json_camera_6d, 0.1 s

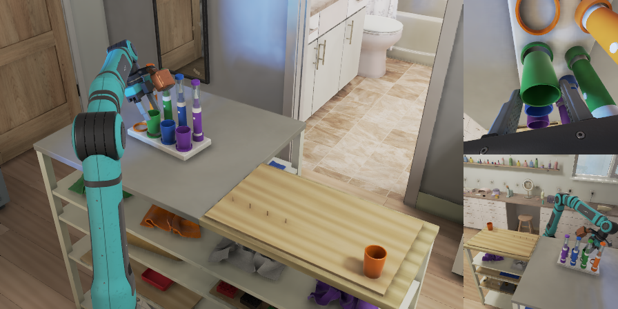R -278 -144 1809, 40 85 34, 42 -50 76, 52. Base. Camera 1856, -1 -84 -55
{"arm": {"position": [-0.278, -0.144, 1.809], "rotation": [-0.817, 0.158, 0.555, 0.420, -0.497, 0.759], "gripper": 0.052}, "base": [0.000, 0.000, 0.000]}

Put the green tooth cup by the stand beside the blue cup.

{"arm": {"position": [-0.279, -0.141, 1.811], "rotation": [-0.817, 0.156, 0.555, 0.420, -0.498, 0.759], "gripper": 0.048}, "base": [0.000, 0.000, 0.000]}
